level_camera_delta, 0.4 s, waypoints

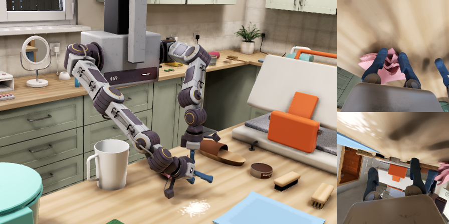R 142 618 1186, 77 53 36, -61 44 66, 72. L 122 626 1333, 0 100 0, -9 0 -100, 24. Base. Camera 671, 2 31 95, 100 -6 0

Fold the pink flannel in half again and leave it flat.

L500498500500500500500 B500500500
